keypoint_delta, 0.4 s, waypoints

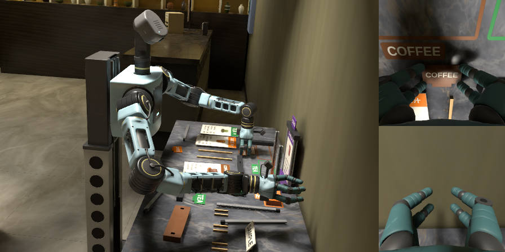R 395 620 1154, 99 3 -11, -11 -1 -99, 33, tips 18 -25 130, 19 25 131, -19 25 131, -19 -25 131. L 317 775 1815, 0 100 0, -11 0 -99, 57, tips 19 36 119, 19 -37 119, -19 -36 119, -19 37 119. Base. Camera 782, 2 34 94, 100 -5 0

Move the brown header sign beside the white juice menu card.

R500500500501500504500500495t500500500i500501500m500500500r500500499 L500488501501501494502501506t500503504i500497504m500497504r500503504 B500500500
